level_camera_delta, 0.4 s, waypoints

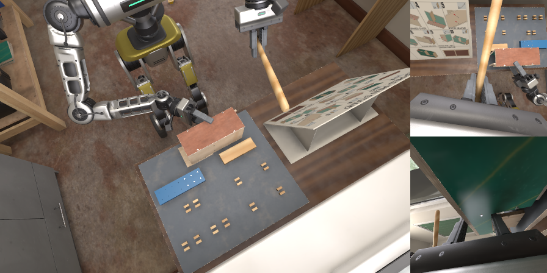R -24 698 306, 86 -2 -50, 1 100 -3, 47. L 123 491 437, 12 92 -38, -97 4 -23, 12. Base. Camera 806, -6 94 34, 100 6 0

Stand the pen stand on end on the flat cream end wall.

R489392499500500500460 L500499500500500500488 B500500500
